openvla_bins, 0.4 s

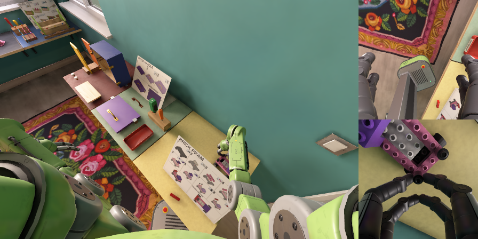R 289 213 923, -1 57 82, -99 -11 7, 10, tips 18 -13 146, 18 14 146, -18 7 143, -18 -5 143. L -531 185 634, 0 57 82, 51 -71 49, 126, tips 18 74 147, 18 -74 147, -18 -74 147, -18 74 147. Base. Camera 955, 0 -57 -82

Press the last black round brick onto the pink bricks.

128 128 130 128 128 128 0 128 128 128 128 128 128 128 128 128 128 128 128 128 128 128 128 128 128 255 128 128 128 128 128 128 128 128 128 128 128 128 128 128 128
